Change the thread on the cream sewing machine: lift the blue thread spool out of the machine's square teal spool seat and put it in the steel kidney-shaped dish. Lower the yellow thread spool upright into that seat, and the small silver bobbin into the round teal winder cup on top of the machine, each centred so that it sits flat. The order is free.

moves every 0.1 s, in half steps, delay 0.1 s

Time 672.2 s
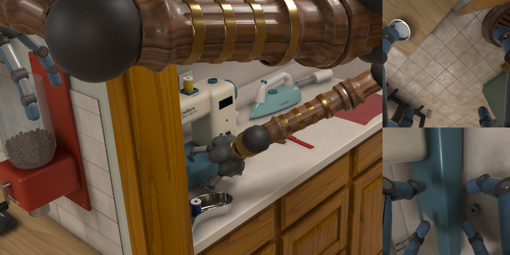C525 R497721645452560564469556424096t500442679i558500679m500558679r442500678e627638611 L409587482500600500572500570196t500610679i610500679m500390679r390500679e473540402

R499500507503516501500
R500500504503514501500
R501502502501510502500
R502502504501506502500
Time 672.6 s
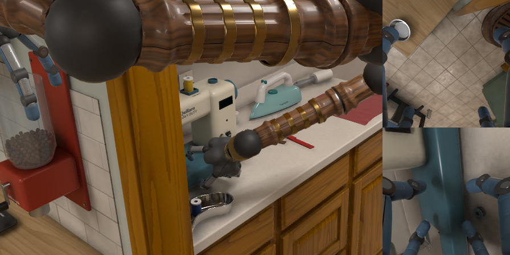C525 R497721647459559569461557428096t500442679i558500679m500558679r442500678e622639608 L409587482500600500572500570196t500610679i610500679m500390679r390500679e473540402

R502508504
R502514504
R501516502
R500516500
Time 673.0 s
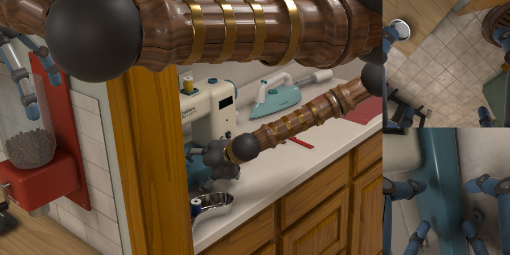C525 R496725648459559570460557428096t500442679i558500679m500558679r442500678e620640606 L409587482500600500572500570196t500610679i610500679m500390679r390500679e473540402

R502514499
R504510500
R509504500
R514500502
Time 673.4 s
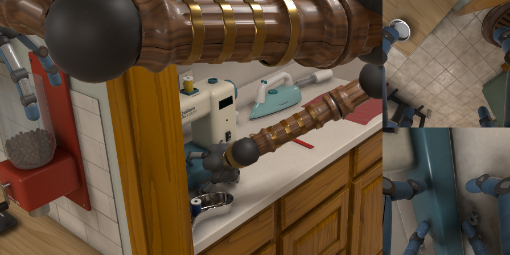C525 R496727648459559570460557428096t500442679i557500679m499558678r442500678e620641605 L409587482500600500572500570196t500610679i610500679m500390679r390500679e473540402

R519500503e506498508
R525498502e510498508
R530498504m501500500e519502507
R533498505
